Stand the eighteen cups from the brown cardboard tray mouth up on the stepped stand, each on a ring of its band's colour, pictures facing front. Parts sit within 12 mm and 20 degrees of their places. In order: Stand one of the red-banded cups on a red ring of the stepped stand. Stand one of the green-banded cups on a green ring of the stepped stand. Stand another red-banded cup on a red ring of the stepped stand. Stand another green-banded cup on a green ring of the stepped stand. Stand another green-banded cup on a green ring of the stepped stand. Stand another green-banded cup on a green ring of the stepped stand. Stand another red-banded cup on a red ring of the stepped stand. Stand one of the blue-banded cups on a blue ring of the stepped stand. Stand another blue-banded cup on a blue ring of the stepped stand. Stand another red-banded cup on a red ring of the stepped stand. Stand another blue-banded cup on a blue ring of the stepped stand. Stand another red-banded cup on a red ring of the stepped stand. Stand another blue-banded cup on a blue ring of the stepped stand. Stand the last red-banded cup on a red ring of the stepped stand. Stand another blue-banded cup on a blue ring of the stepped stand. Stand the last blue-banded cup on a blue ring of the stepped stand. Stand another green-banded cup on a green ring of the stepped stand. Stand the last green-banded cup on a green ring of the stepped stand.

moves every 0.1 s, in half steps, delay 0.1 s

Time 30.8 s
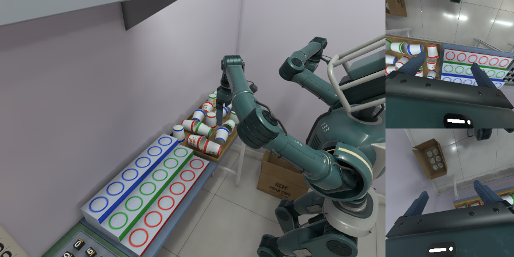C536 R657649550500600500442500419110e606604496 L530631443500600501442500419110e537590370

hold
R500494500 L500494500
R500480500e500482500 L500480500e500482500
R500466500e500464500 L500464500e500464500
R500458500e500458500 L500458500e500456500
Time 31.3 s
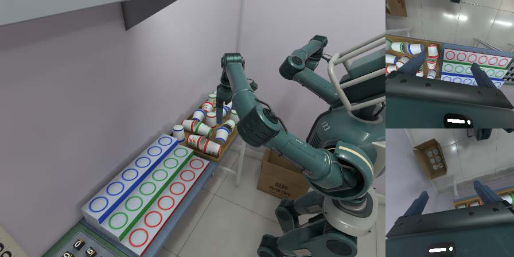C536 R657646550500600500442500419110e606602496 L529628443500600501441500419110e537588370

R500462500e500460500 L500462500e500460500
R500476500e500472500 L500476500e499472498
hold
L500500500
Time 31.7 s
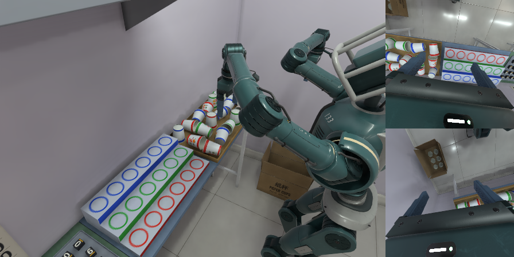C536 R657639550500600499442500419110e606594496 L530621443500600501441500419110e537580370

hold
hold
R500498500
B502500500
B510502502
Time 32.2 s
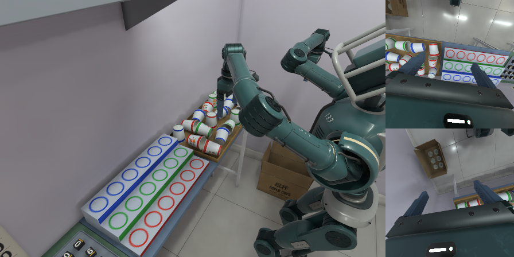C536 R657639550500600500442500419110e606594496 L530621443500600501441500419110e537580370

B522504504
B534506507
B545508509
B553509510
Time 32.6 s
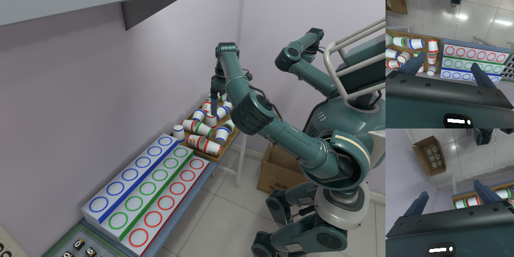C536 R647639554500600500443500418110e597594500 L522621445499600501442500418110e530580372

B559510511
B561511512
B562511512
B558510511
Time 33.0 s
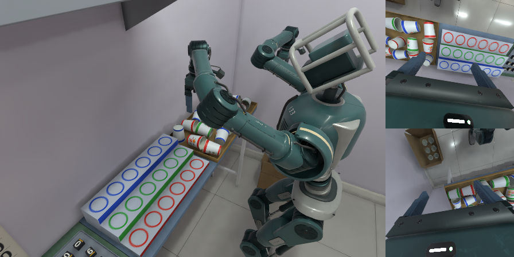C536 R619639565500600500446500416110e571594509 L497621452500600501445500416110e508580380

B552509510
B543508508
B534506506
B522504504
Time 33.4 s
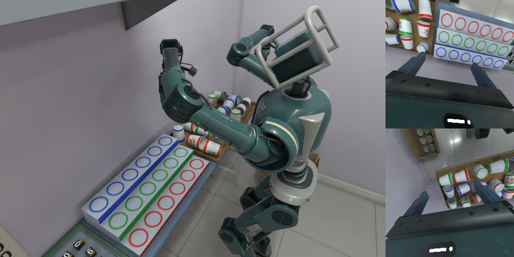C536 R595639574501600499448500415110e547594517 L477622458500600501448500415110e488580386

B509501502
hold
hold
hold
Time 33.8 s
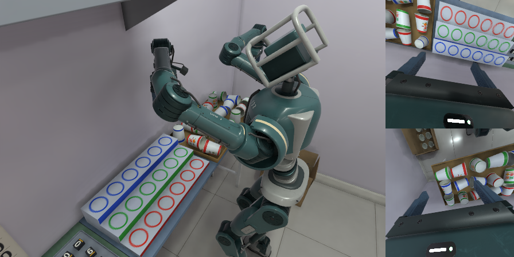C536 R587639577501600499449500414110e541594519 L469621459500600501448501414110e483580387

hold
hold
hold
R525494498497504488500 L500500500500500500472
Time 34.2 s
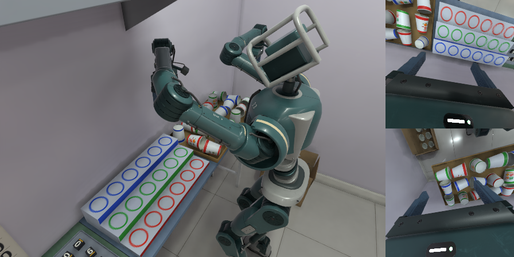C536 R587639577500600500449500414110e541594519 L469621459500600501448500414110e483580387

R553486498494508475500
R579476495490514461500
R596466492488518451500
R599454485488520444500
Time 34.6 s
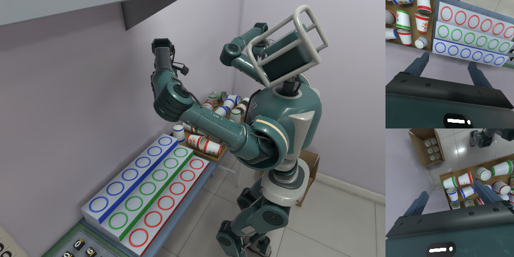C536 R597636576517598495444505417110e542597522 L469621459500600501448500414091e483580387

R594442481489520441500e502540529
R582430477488520439500e504540528
R568422474485522439500e505544527
R552414470487524437500
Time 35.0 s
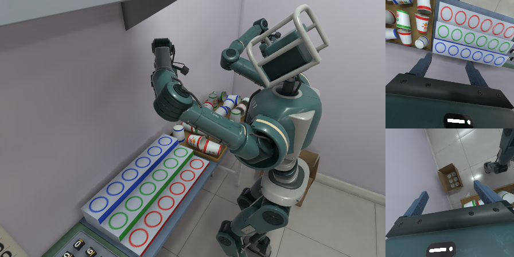C536 R617624572555581481438524425110e542605529 L469621459500600501448500414082e483580387

R535408469487524437500
R513406468487526437500
R496406467488528436500
R475410468490526438500e506558517
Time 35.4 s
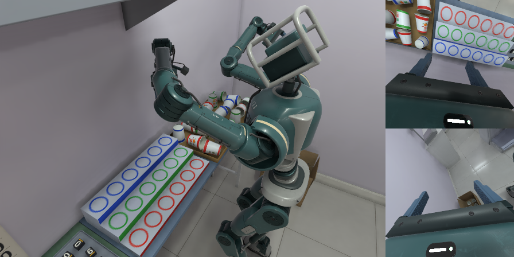C536 R625604565580546461441545433110e544617535 L469621459500600501448500414082e483580387

R458412467491528440500e511556514
R441418466493530440500e513556513 Le500500500
R430428464494530442500e516556514
R420436456501534445500e517552513
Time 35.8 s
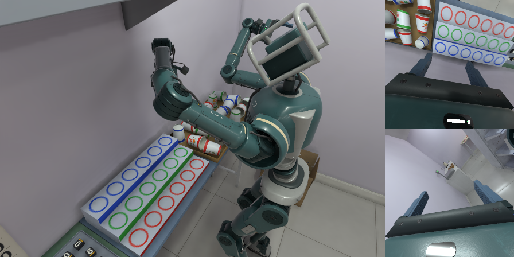C536 R617585558581505442453565440110e546629538 L469621459500600501448501414082e483580387

R417446443507536451500e517538513
R417460432513538457500e516532511
R418470422521540461500e518524514
R416486418525542465500e517520513
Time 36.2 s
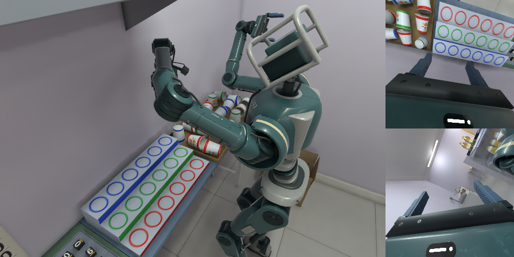C536 R599573547561480423468582454110e550638541 L469621459500600501448500414082e483580387

R416502418528544469500e520522513
R414520424530544469500e522528512
R414536431530544469500e534534521
R412552439533542470500e560546536
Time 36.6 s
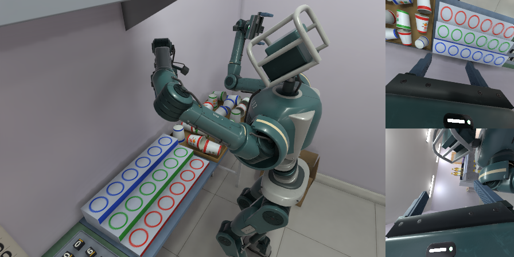C536 R580572530529486405480596480110e554643543 L469621459500600501448500414082e483580387

R415568452534540472500e583548545
R421584464537538472500e599542549
R429594474538534474500e607530546
R439604486539530476500e611520541
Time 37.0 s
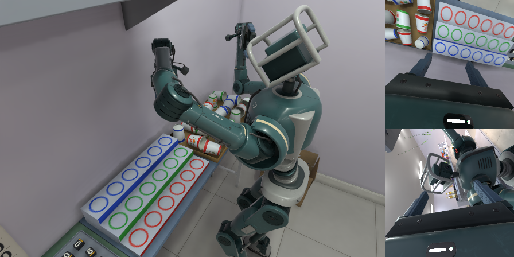C536 R561586519498508400501600508110e570653552 L469621459500600501448500414082e483580387

R450612496539528476500e615508537
R459618502539526476500e623492534
R465622505539522476464e621472531
R464622503540518477500e598462524
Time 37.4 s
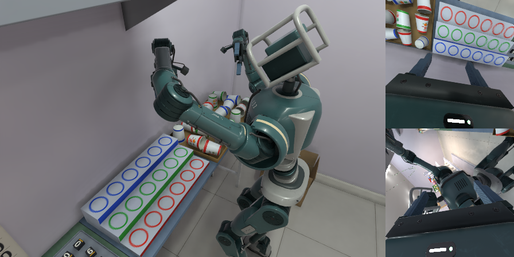C536 R549610517482537409525591533110e595655559 L469621459500600501448501414082e483580387

R460618499541516479500e560458517
R448610488542512483500e507478507
R436600477539508487500
R427590466539504490500
